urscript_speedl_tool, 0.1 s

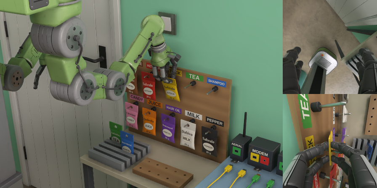R 85 678 1666, 23 93 30, -57 38 -73, 0, tips 18 -7 146, 18 8 146, -18 8 146, -18 -7 146. L -398 745 1802, 0 100 0, 99 0 11, 126, tips 18 74 147, 18 -74 147, -18 -74 147, -18 74 147. Base. Camera 1011, -1 41 91, 100 3 0

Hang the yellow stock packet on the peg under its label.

speedl(in_tool([0.000, 0.000, 0.000, 0.00, 0.00, 0.00]), a=5) # right
rq_move(255) # right
set_thumb([0.000, -0.030, 0.010]) # right
set_index([0.000, 0.045, 0.020]) # right
set_middle([0.000, 0.050, 0.020]) # right
set_ring([0.000, -0.050, 0.020]) # right
speedl(in_tool([0.000, 0.000, 0.000, 0.00, 0.00, 0.00]), a=5) # left
rq_move(0) # left
set_thumb([0.000, 0.000, 0.000]) # left
set_index([0.000, 0.000, 0.000]) # left
set_middle([0.000, 0.000, 0.000]) # left
set_ring([0.000, 0.000, 0.000]) # left
set_base([0.000, 0.000, 0.00])
